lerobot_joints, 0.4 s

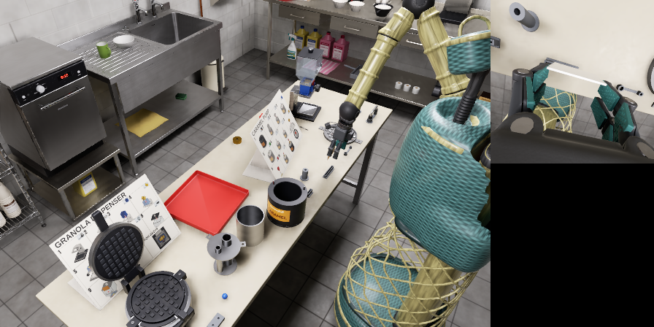R joints 141 3 40 133 -69 -29 81, 487 36 951, 9 3 -100, 24 -97 -1, 79. Torso joints 648. Base. Camera -279 1267 2077, 57 -49 -66, -66 -75 -1
{"j1.pos": 141.4, "j2.pos": 3.4, "j3.pos": 39.6, "j4.pos": 132.8, "j5.pos": -69.0, "j6.pos": -28.7, "j7.pos": 81.3, "grip.pos": 70, "t1.pos": 648.2, "forward.pos": 0.0, "left.pos": 0.0, "turn_left.pos": 0.0}

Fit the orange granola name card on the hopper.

{"j1.pos": 143.5, "j2.pos": 19.4, "j3.pos": 39.3, "j4.pos": 129.6, "j5.pos": -62.8, "j6.pos": -40.6, "j7.pos": 61.4, "grip.pos": 60, "t1.pos": 648.5, "forward.pos": 0.0, "left.pos": 0.0, "turn_left.pos": 0.0}
